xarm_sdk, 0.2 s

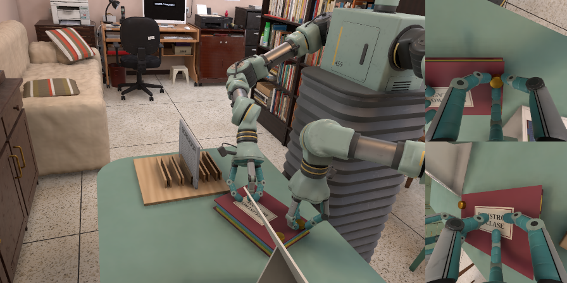R 507 189 52, 18 65 -74, -20 -71 -67, 30, tips 0 -23 146, 20 11 147, -20 11 147. L 419 309 45, 0 0 -100, -75 66 0, 21, tips 0 19 146, 16 -9 146, -15 -9 145. Base. Camera 860 791 567, -32 -83 -46, -94 33 7
right.set_servo_cartesian([507.2, 188.7, 52.5, -137.8, -0.1, -15.4])
right.set_gripper_position(180)
right.move_thumb(0.0, -23.1, 146.5)
right.move_index(20.1, 11.5, 146.5)
right.move_middle(-19.9, 11.4, 146.5)
left.set_servo_cartesian([418.6, 308.5, 45.4, -180.0, -0.2, -131.0])
left.set_gripper_position(123)
left.move_thumb(0.0, 18.9, 145.7)
left.move_index(15.9, -9.3, 145.6)
left.move_middle(-15.1, -8.6, 144.8)
base.move(0.0, 0.0, 0.0)

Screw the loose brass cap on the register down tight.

right.set_servo_cartesian([506.5, 187.7, 46.0, -138.2, 0.0, -15.4])
right.set_gripper_position(246)
right.move_thumb(0.0, -23.2, 146.4)
right.move_index(23.8, 15.6, 148.5)
right.move_middle(-25.8, 22.5, 149.5)
left.set_servo_cartesian([419.4, 308.8, 46.0, -180.1, 0.2, -132.5])
left.set_gripper_position(33)
left.move_thumb(0.0, 13.9, 143.7)
left.move_index(9.9, -5.3, 142.6)
left.move_middle(-11.1, -6.6, 142.8)
